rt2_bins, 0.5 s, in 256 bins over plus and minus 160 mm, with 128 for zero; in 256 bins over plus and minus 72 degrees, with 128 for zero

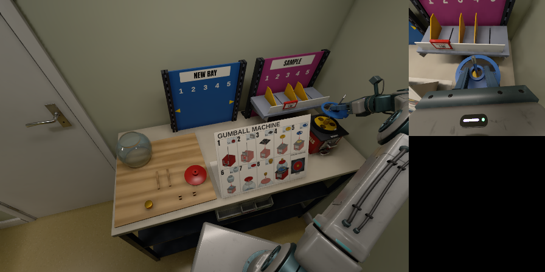R 761 -235 250, 58 47 -67, 63 -78 0, 35. Base. Head 15 49. Camera -1 171 766, 64 18 -75, 27 -96 0

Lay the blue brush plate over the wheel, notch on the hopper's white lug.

0 128 128 94 128 128 128 255 128 128 128 128 128
